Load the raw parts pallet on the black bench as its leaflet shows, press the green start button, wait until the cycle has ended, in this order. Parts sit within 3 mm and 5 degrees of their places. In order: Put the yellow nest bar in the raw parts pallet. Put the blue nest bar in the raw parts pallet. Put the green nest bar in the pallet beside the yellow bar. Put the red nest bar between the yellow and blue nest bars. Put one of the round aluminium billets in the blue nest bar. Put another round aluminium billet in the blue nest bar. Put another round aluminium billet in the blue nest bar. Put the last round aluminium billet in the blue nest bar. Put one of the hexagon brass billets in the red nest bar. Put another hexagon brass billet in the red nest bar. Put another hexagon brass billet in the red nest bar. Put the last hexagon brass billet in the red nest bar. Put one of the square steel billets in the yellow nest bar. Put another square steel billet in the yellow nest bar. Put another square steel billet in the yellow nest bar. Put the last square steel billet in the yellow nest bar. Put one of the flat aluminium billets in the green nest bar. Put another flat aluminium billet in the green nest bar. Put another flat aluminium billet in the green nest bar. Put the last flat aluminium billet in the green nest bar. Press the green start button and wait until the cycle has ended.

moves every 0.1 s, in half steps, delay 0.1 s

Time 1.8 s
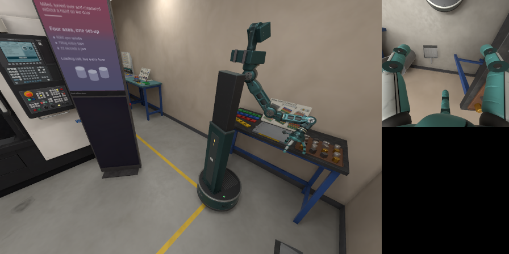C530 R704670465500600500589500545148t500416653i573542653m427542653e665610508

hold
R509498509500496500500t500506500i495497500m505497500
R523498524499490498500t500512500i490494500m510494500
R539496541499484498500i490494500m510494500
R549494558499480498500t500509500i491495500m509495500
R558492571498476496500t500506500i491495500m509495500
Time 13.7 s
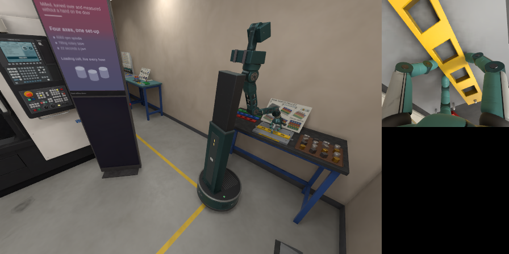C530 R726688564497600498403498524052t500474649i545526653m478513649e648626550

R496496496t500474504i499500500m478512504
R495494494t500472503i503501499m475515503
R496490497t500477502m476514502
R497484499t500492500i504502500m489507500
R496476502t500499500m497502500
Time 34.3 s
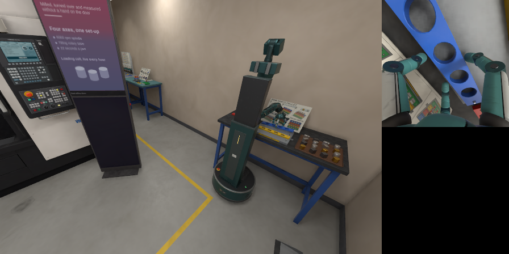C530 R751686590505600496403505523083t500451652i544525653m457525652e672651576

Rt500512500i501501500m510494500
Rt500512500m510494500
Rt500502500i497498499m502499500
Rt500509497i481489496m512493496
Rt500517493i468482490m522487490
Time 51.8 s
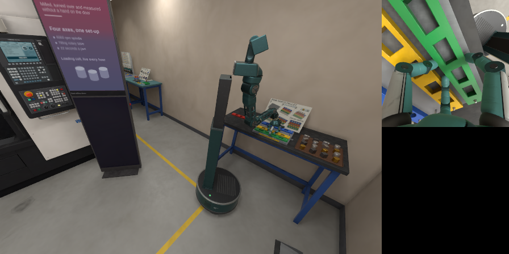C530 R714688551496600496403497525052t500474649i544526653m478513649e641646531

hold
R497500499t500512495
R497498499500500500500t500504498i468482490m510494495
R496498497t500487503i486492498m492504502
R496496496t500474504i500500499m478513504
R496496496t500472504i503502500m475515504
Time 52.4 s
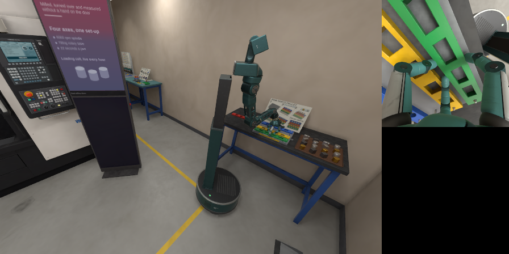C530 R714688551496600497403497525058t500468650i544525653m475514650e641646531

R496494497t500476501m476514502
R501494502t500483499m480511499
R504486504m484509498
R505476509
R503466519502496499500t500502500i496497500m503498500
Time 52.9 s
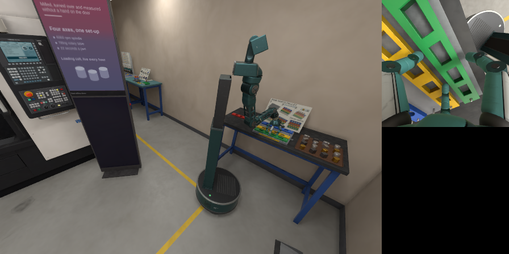C530 R712685549495600496403496525098t500441652i547527653m450529652e640647530

R496464531502492499500t500513500i486492498m517490499
R482472549502486499500t500525498i475485494m532481495
R472480570502478499500t500528496i472484492m533481492
R464490588502472499500t500494501i512507502m490506502
R459498601503470501500t500484502i521512504m479512504
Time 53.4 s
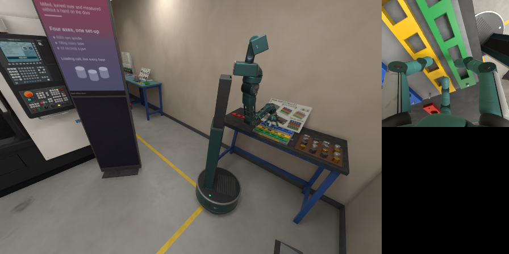C530 R709678562497600497401497512041t500465650i522513647m478513647e641646534

R459504606503470501500
R459504606503468501500
R458506604503468501500
R458504604503468501500
R458504604504468498500
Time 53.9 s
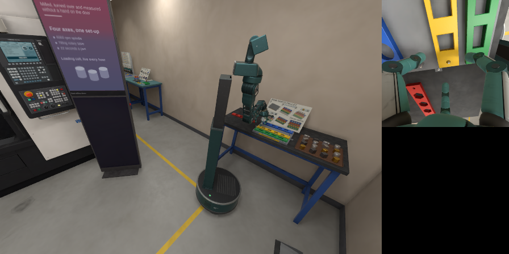C530 R698679590497600497401497483091t500446652i546527652m453527652e639644543

R459504606504468498500
R458506604503468501500
R458504604503470501500
R458504604504470498500
R459504606504468498500
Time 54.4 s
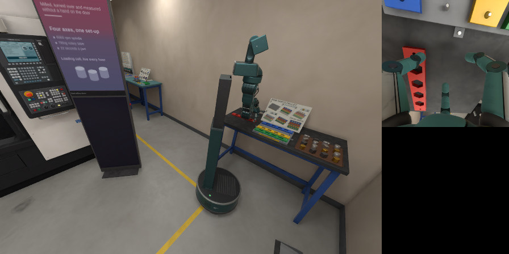C530 R687681618498600498410498456091t500446652i546527652m453527652e638640555

R460506603503468501500
R460506603503468501500
R464508592504472498500
R470510578504476498500
R479514556504484498500
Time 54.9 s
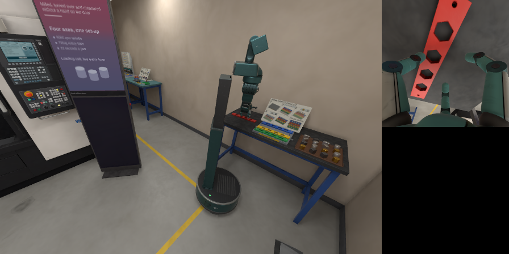C530 R677683644500600499426499433091t500446652i546527652m453527652e638629571

R485516537502488499500
R493514517
hold
hold
hold
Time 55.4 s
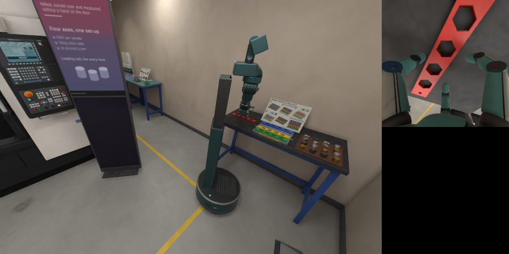C530 R674686651500600499431499427091t500446652i546527652m453527652e637624577

R500500500
hold
R501502502503500501500
R500506504
R502510504
R501510502
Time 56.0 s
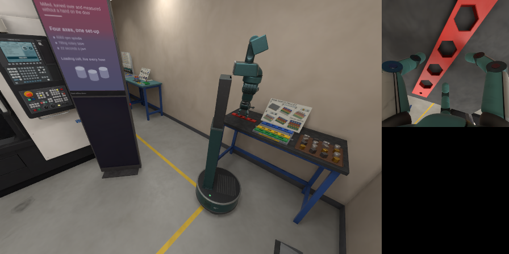C530 R674686652500600501431500427091t500446652i546527652m453527652e638624577

R500512500
R500512500
R500512500
R500510500
R500510500
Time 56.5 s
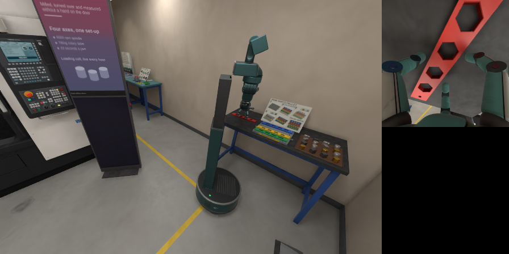C530 R674690652500600501431500427091t500446652i546527652m453527652e638623578

R500510500
R500510500
R500512500
R500510500
R500506500
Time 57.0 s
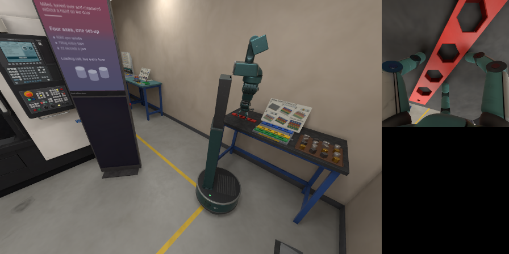C530 R674693652500600501431500427091t500446652i546527652m453527652e638623578

hold
hold
Rt500504500i497498500m503498500
Rt500509500i492495500m508495500
Rt500512500i489494500m511494500
Rt500512500i489494500m510494500
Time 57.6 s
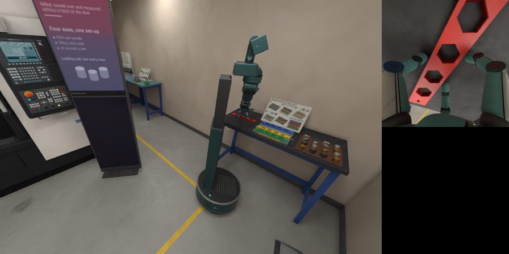C530 R674693652500600500431500427078t500453652i541524652m459524652e638622579

Rt500501500i490494500m510494500
Rt500498500i490494500m499500500
Ri490494500
Rt500503500i499500500m502499500
Rt500515497i488493496m516491496
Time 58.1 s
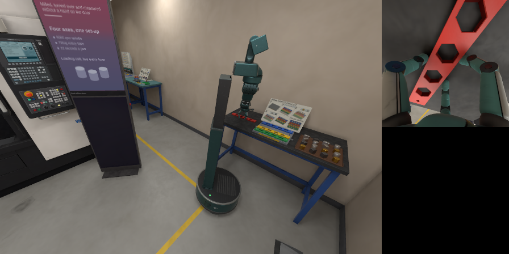C530 R674693651500600500431500427071t500452653i534520653m462522652e638622579

Rt500525494i476486490m529483490
R497502499t500530491i468481485m532482486
R490498485t500531491i472484487m527484488
R478492466t500532491i479487490m520488491
R467486447i485489493m514491493
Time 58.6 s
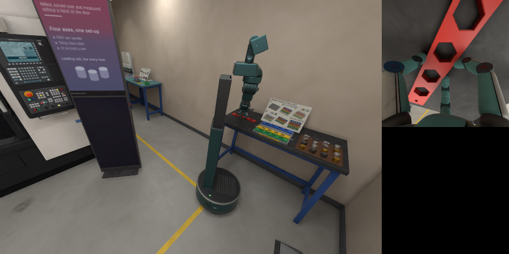C530 R672693648500600501431500428053t500449653i523513649m477514649e636628574

R457480437500502500500i486489493m513490494
R449476425i487488493m513489494
R447472421i487487493m512488494
R452474428i488486493m512487493
R461478441i488485493m512487493
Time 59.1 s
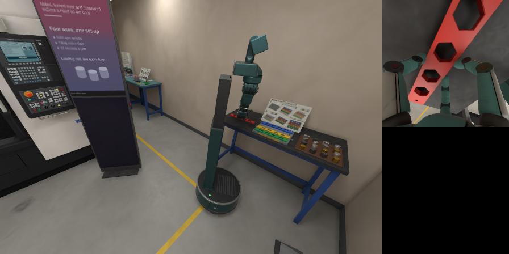C530 R660688631500600501430501428053t500449653i523514649m476514650e628641558

R471484456i489484493m511486493
R480488470i489484493m511485493
R488492486499502498500i490483493m510485494
R496496496i490483493m509485494
R500496500500500500500i491482493m509485494
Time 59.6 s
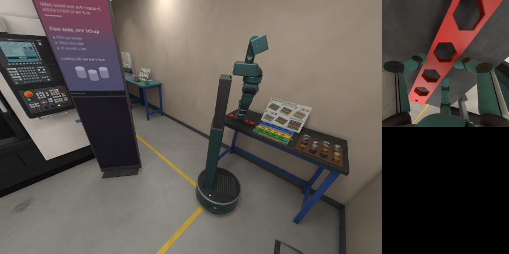C530 R654686622500600500430501429053t500449653i523514649m476514650e623646548

Ri492482493m508484494
Ri492482493m507484494
R500494500i493481493m507484494
R500486500i493481493m506484494e501488502
R500468500i494481494m505484495e500472500
